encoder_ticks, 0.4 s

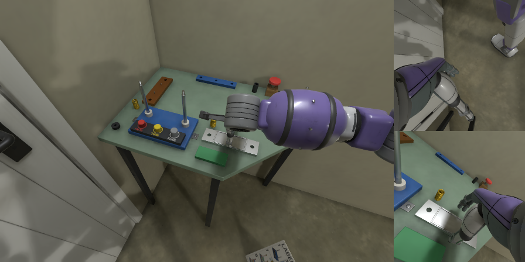R joints 79 53 -74 117 27 -92 98, 489 -231 849, 0 0 -100, 81 -58 0, 73, tips 15 3 124, 23 91 125, 6 90 125, -10 40 66. L joints 2 14 -7 38 -1 -15 10, -34 331 403, -62 17 -76, -78 -7 62, 96, tips 15 12 123, 21 -106 124, 4 -106 125, -13 -107 122. Torso joints 429. Base. Head -16 50. Camera 161 -21 1307, 62 -17 -77, -27 -96 0
2947,2647,1202,3382,2359,996,3163,73,15,3,124,23,91,125,6,90,125,-10,40,66,2068,2204,1973,2478,2036,1875,2157,96,15,12,123,21,-106,124,4,-106,125,-13,-107,122,429,0,0,2048,1871,2617

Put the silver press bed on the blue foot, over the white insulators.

2929,2642,1192,3363,2337,1026,3160,73,15,3,124,24,91,125,6,91,125,-10,40,65,2068,2204,1973,2478,2036,1875,2157,96,15,12,123,21,-106,124,4,-106,125,-13,-107,122,429,0,0,2048,1871,2617
